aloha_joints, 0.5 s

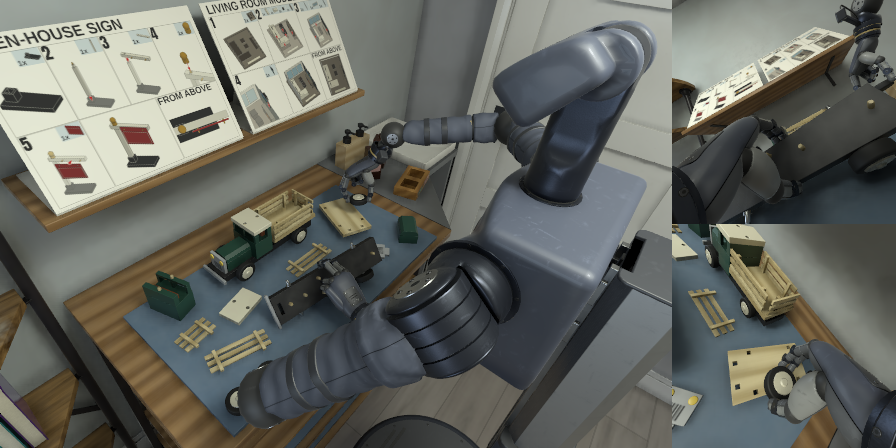R joints 74 58 -89 88 89 -48 2, 571 -283 107, -19 5 -98, 87 48 -14, 47, tips 15 16 125, 24 78 125, 6 79 125, -10 42 56, -22 42 51. L joints 39 26 -110 108 -65 -92 113, 426 7 73, 82 -21 -53, -54 1 -84, 65, tips 15 -7 124, 24 -87 125, 6 -87 125, -10 -43 56, -22 -42 51. Torso joints 796. Base. Camera -21 541 820, 49 -60 -63, -75 -66 5
[0.677, 0.451, -1.914, 1.877, -1.132, -1.603, 1.968, 0.68, 0.015, -0.007, 0.124, 0.024, -0.087, 0.125, 0.006, -0.087, 0.125, -0.010, -0.043, 0.056, -0.022, -0.042, 0.051, 1.295, 1.010, -1.562, 1.537, 1.545, -0.834, 0.038, 0.49, 0.015, 0.016, 0.125, 0.024, 0.078, 0.125, 0.006, 0.079, 0.125, -0.010, 0.042, 0.056, -0.022, 0.042, 0.051, 0.796, 0.000, 0.000, 0.000]

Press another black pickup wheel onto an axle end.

[0.674, 0.449, -1.913, 1.871, -1.132, -1.604, 1.976, 0.52, 0.022, -0.057, 0.110, 0.021, -0.061, 0.121, 0.006, -0.061, 0.119, -0.010, -0.042, 0.056, -0.022, -0.042, 0.051, 1.377, 0.883, -1.566, 1.643, 1.650, -1.048, 0.198, 0.34, 0.021, 0.063, 0.107, 0.021, 0.053, 0.119, 0.005, 0.054, 0.117, -0.011, 0.042, 0.056, -0.022, 0.042, 0.051, 0.797, 0.000, 0.000, 0.000]
